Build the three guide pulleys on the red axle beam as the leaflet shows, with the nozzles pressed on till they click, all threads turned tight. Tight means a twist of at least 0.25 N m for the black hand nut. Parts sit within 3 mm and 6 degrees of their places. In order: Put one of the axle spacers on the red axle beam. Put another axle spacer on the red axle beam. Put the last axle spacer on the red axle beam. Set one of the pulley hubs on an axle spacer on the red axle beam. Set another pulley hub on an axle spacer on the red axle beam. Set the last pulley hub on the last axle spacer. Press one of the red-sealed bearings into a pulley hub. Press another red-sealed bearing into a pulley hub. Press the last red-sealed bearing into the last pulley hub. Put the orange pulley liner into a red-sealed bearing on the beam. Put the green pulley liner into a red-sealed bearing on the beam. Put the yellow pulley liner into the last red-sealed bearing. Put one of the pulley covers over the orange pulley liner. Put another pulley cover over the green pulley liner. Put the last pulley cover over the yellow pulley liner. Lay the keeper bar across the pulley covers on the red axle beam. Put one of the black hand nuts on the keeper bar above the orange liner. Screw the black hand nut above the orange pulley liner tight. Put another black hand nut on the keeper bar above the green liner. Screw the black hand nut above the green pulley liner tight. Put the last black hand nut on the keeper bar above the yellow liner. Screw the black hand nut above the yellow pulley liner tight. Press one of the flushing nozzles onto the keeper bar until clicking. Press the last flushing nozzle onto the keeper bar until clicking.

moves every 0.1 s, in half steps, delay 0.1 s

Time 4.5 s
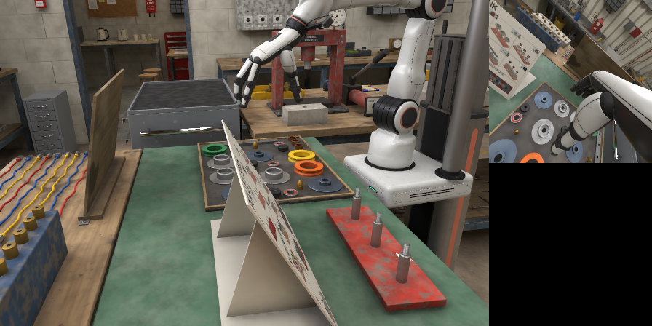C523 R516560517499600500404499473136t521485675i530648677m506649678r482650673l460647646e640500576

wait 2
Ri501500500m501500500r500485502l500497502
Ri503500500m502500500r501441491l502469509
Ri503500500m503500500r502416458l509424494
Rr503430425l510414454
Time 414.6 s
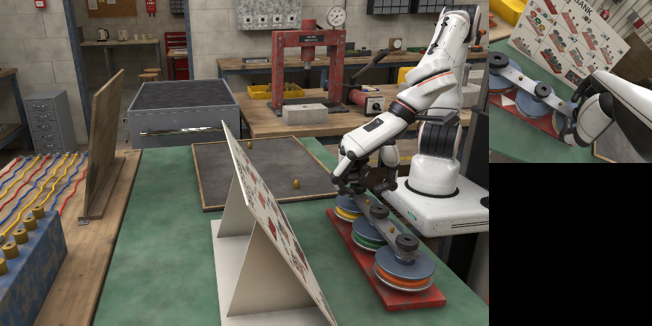C523 R567602449500600500401500486025t524533654i524599656m509562606r486557594l470556585e652515543

R487498540499472498500
R487498523500480500500
R495498509
hold
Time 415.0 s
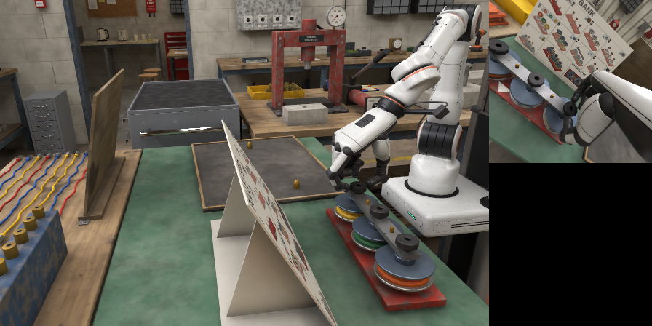C523 R565602455500600500404500473024t523534654i524599656m509562606r486557594l470556585e656514549

hold
Rt500504500i500497500
Rt501506500i501495500
hold
Rt500498500i500499500
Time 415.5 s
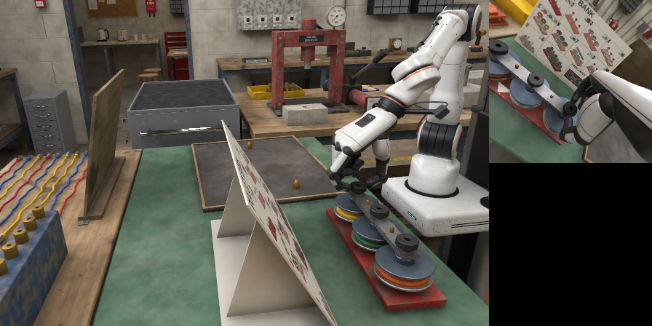C523 R565602455500600500404500473020t523537655i524596656m509562606r486557594l470556585e656514550

Rt501505498i501494498m500500498r500500498l500500498
Rt501512495i502487494m500499495r500500496l500500496
R499498502500504500500t502519493i503482492r500500496l501500496
R499498502500522500500m500500495r500500496l501501496
R501496502500540500500t502519494i503483493m500500495r500500496l501501496
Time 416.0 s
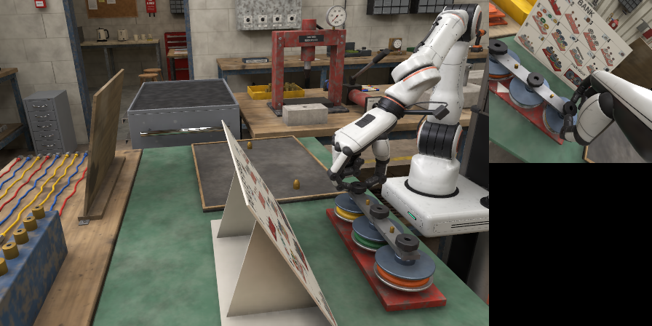C523 R565602455500600500403500474017t524539654i524593655m509561601r486557590l470556581e656514549

R501496502500550500500i503483493r500501496
R501496502500554500500m500500496r500501496l500501497
R501496502500554500500m500500496r500501496l500501497
R501498502502554501500
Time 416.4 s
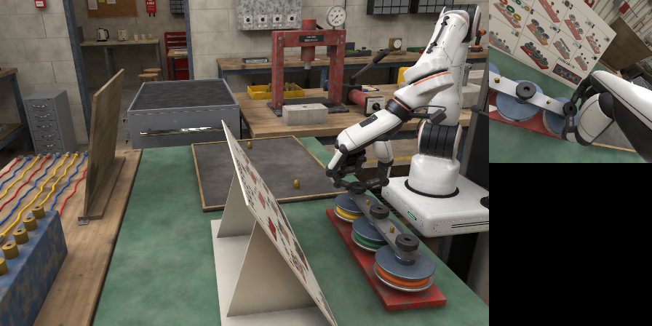C523 R565602455500600499400500509016t520539654i525593656m509561596r486557585l470557577e652515543

R502498501502552501500t507519493m500501496r499501497l500501497
R502498501502552499500
R501498502501540498500t510519493m500501497r499502498l500501498
R500498500499486502500m500502498r500502498
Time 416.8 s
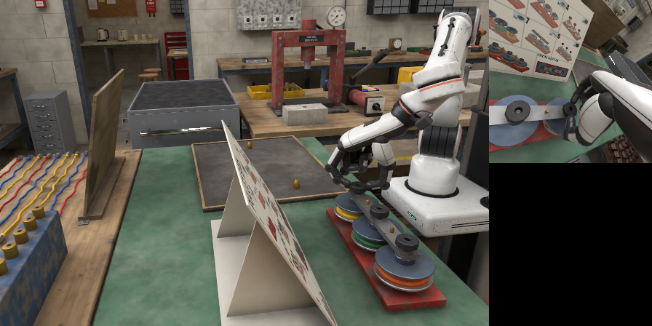C523 R565602456500600500411500546016t517540654i525592655m509562591r486558581l469558574e647516533

hold
R499498498500490500500
hold
hold
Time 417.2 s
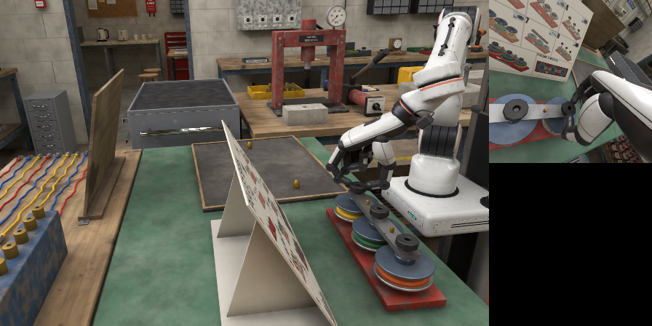C523 R566602456499600499408500540017t521540655i525592655m509564589r486560580l469559573e648516536

R496498491502506499500t508519492i503485494r499502499
R495498488502514499500
R495498488502516499500t506518493i503484493
R494498490502514501500
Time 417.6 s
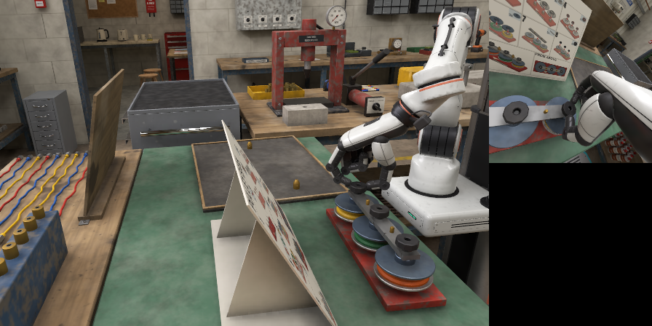C523 R566602456500600500411500545017t519540655i525592655m509564589r485561579l469559572e647516534

R494498490500514500500
R496498491500516500500
R496498493502516499500
R496498493502516499500
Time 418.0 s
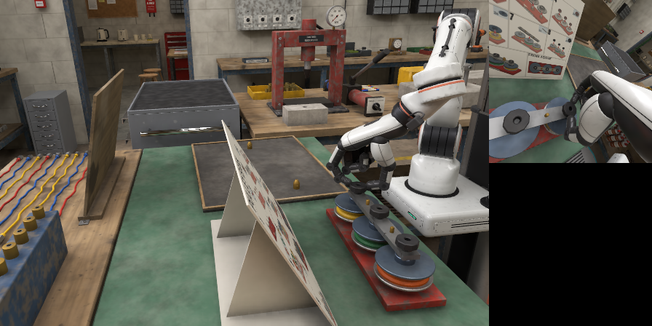C523 R566602455500600499417500555016t515540654i525592655m509564589r485561579l469559572e645517530

R496498493502512501500
R496498493502508501500
R499500502500500500500
hold
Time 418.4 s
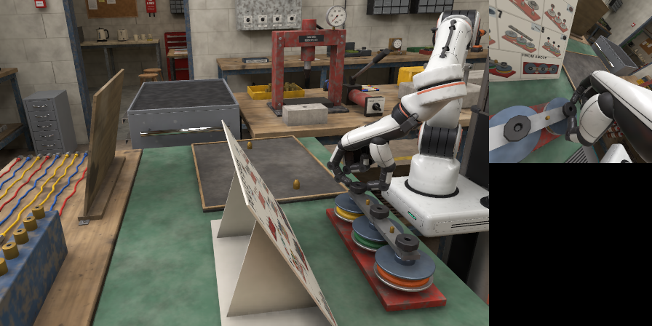C523 R565602455500600500422500562016t513541654i525592655m509564589r485561579l469559572e644518527

hold
hold
hold
R499498502500500500500
hold
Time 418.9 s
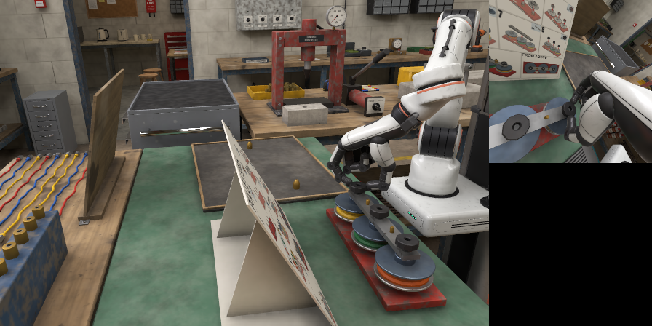C523 R566602456500600500421500561016t515540655i525591655m509564589r485561579l469559572e644518528

hold
hold
R499498502500500500500
hold
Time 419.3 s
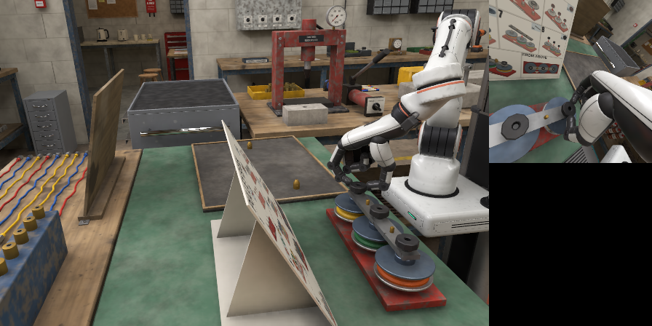C523 R566602456500600499420501560016t516540655i525591655m509564589r485561579l469559572e645518529

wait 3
Rt505510496i501491497
Rt500501500i500499500r501500500l499500500
Rt500499500i500501500
Rt500499500i500502500
Rt501498500i500502500
Rt501497500i500502500r499500500l501500500
Rt503493502i499507500m500499505r499497503l502498503
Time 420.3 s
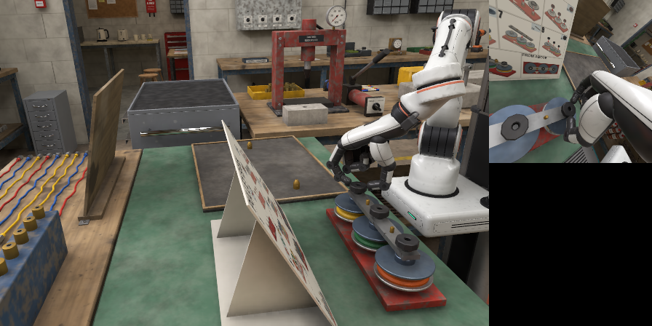C523 R566602456500600499420501560020t516537655i525593656m509564589r486561579l468559572e645518529

R501500502t505494499m500498510r499498505l501499505
Rt505497499m500497511r500496507l501498508
Rt504500499i499502501m500500509r500498508l501498507
R500498500t502501500m500500506r500500506l501500504
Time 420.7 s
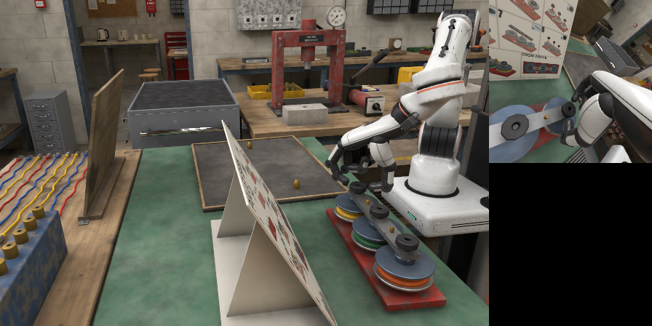C523 R566602456500600499420501560028t521531655i524600656m509561598r485558585l469557577e645518529

R499498498500502500500m500501504r500501505l501500502
R499488498t502508500i501495500m500500503r500500504l501499503
R500466500i501493500l501499503
R494448513500496500500i500495500
